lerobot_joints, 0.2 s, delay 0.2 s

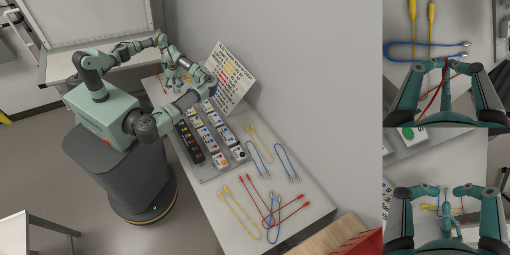R joints 91 16 -85 98 -127 113 123, 479 -9 131, 3 4 -100, -20 98 3, 29, tips 0 -22 133, 20 11 132, -20 12 132. L joints 81 19 -81 43 -103 104 -121, 626 119 62, -16 -47 -87, -29 -82 50, 6, tips 0 11 145, 10 -5 145, -8 -6 144. Torso joints 326. Base. Camera -249 -639 1044, 47 32 -82, 57 -82 0
{"right_j1.pos": 90.6, "right_j2.pos": 16.0, "right_j3.pos": -85.0, "right_j4.pos": 98.0, "right_j5.pos": -127.3, "right_j6.pos": 113.1, "right_j7.pos": 123.2, "right_grip.pos": 20, "right_thumb_x.pos": 0.0, "right_thumb_y.pos": -22.4, "right_thumb_z.pos": 132.8, "right_index_x.pos": 19.5, "right_index_y.pos": 11.0, "right_index_z.pos": 132.5, "right_middle_x.pos": -19.6, "right_middle_y.pos": 11.6, "right_middle_z.pos": 132.4, "left_j1.pos": 80.9, "left_j2.pos": 19.4, "left_j3.pos": -81.0, "left_j4.pos": 42.5, "left_j5.pos": -103.0, "left_j6.pos": 103.9, "left_j7.pos": -121.3, "left_grip.pos": 4, "left_thumb_x.pos": 0.0, "left_thumb_y.pos": 11.0, "left_thumb_z.pos": 144.8, "left_index_x.pos": 10.2, "left_index_y.pos": -5.4, "left_index_z.pos": 144.8, "left_middle_x.pos": -8.5, "left_middle_y.pos": -5.9, "left_middle_z.pos": 144.2, "t1.pos": 326.4, "forward.pos": 0.0, "left.pos": 0.0, "turn_left.pos": 0.0}

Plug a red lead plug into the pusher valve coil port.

{"right_j1.pos": 91.9, "right_j2.pos": 16.0, "right_j3.pos": -86.0, "right_j4.pos": 98.4, "right_j5.pos": -126.2, "right_j6.pos": 115.3, "right_j7.pos": 122.5, "right_grip.pos": 20, "right_thumb_x.pos": 0.0, "right_thumb_y.pos": -22.5, "right_thumb_z.pos": 132.2, "right_index_x.pos": 19.5, "right_index_y.pos": 10.8, "right_index_z.pos": 132.5, "right_middle_x.pos": -19.9, "right_middle_y.pos": 11.5, "right_middle_z.pos": 132.8, "left_j1.pos": 82.0, "left_j2.pos": 16.6, "left_j3.pos": -83.3, "left_j4.pos": 40.3, "left_j5.pos": -104.8, "left_j6.pos": 104.2, "left_j7.pos": -122.4, "left_grip.pos": 15, "left_thumb_x.pos": 0.0, "left_thumb_y.pos": -12.1, "left_thumb_z.pos": 129.8, "left_index_x.pos": -19.0, "left_index_y.pos": 11.6, "left_index_z.pos": 119.9, "left_middle_x.pos": 18.7, "left_middle_y.pos": 10.5, "left_middle_z.pos": 120.8, "t1.pos": 326.3, "forward.pos": 0.0, "left.pos": 0.1, "turn_left.pos": 0.0}
